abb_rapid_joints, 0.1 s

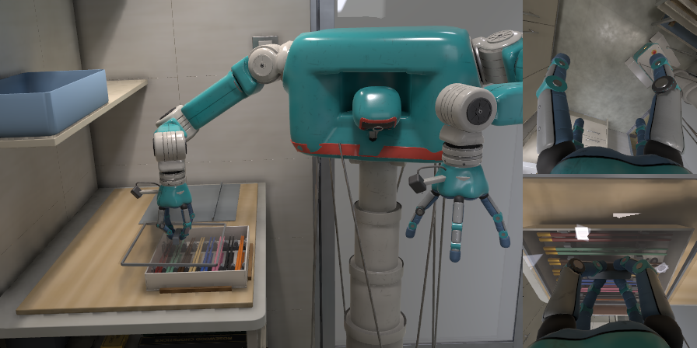R joints 3 59 -12 117 -123 95 55, 327 -421 872, 2 0 -100, -90 43 -2, 19, tips 0 -15 121, 16 0 123, 0 17 122, -17 0 122. L joints 74 47 -66 89 -95 90 -34, 503 204 1010, 0 0 -100, 0 -100 0, 126, tips 0 73 123, 73 0 123, 0 -73 123, -73 0 123. Torso joints 520. Base. Camera 1394 208 1387, -89 -34 -29, -35 94 -4
T_ROB_R: MoveAbsJ [2.7,58.6,-12.4,117.0,-122.8,95.1,55.4], vmax, fine, tool0;
T_ROB_R: g_MoveTo 18.8;
T_ROB_R: Set_thumb [0.0,-15.1,121.3];
T_ROB_R: Set_index [16.0,0.0,122.6];
T_ROB_R: Set_middle [0.0,17.1,122.3];
T_ROB_R: Set_ring [-16.9,0.0,122.3];
T_ROB_L: MoveAbsJ [73.9,47.3,-66.4,89.2,-95.0,90.4,-34.3], vmax, fine, tool0;
T_ROB_L: g_MoveTo 126.1;
T_ROB_L: Set_thumb [0.0,72.7,123.1];
T_ROB_L: Set_index [72.8,0.0,123.1];
T_ROB_L: Set_middle [0.0,-72.8,123.1];
T_ROB_L: Set_ring [-72.8,0.0,123.1];
Set_torso [520.2];
Set_base [0.0,0.0,0.0];

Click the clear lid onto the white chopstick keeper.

T_ROB_R: MoveAbsJ [5.0,55.0,-16.4,122.1,-125.3,98.9,62.3], vmax, fine, tool0;
T_ROB_R: g_MoveTo 3.8;
T_ROB_R: Set_thumb [0.0,7.9,106.3];
T_ROB_R: Set_index [-20.3,0.0,93.4];
T_ROB_R: Set_middle [0.0,-18.6,94.1];
T_ROB_R: Set_ring [18.7,0.0,94.4];
T_ROB_L: MoveAbsJ [73.9,47.4,-66.3,89.3,-94.9,90.5,-34.3], vmax, fine, tool0;
Set_base [0.0,-0.1,0.0];
